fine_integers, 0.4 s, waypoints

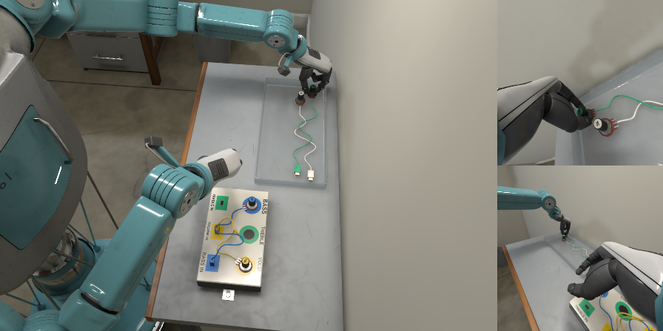R 424 162 138, -33 47 -82, 81 58 0, 12, tips 15 27 124, 15 66 126, 6 43 74. L 588 535 29, 1 0 -100, -93 -38 -1, 6, tips 15 -31 125, 16 -60 126, 6 -43 74. Base. Camera 605 -290 839, -13 55 -83, 97 23 0
42422,16233,13845,-11762,-22899,-3740,1239,1527,2738,12437,1539,6623,12561,634,4330,7388,58772,53546,2924,-26058,17474,-55,553,1486,-3093,12467,1556,-5962,12566,632,-4329,7412,0,0,0

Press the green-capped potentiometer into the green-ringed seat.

42417,16237,13854,-11760,-22900,-3742,1240,1508,2730,12437,1522,6618,12560,642,4350,7349,58762,53550,2957,-26058,17473,-52,0,1578,-4374,12127,1772,-4804,12141,630,-4331,7114,-6,-7,-3
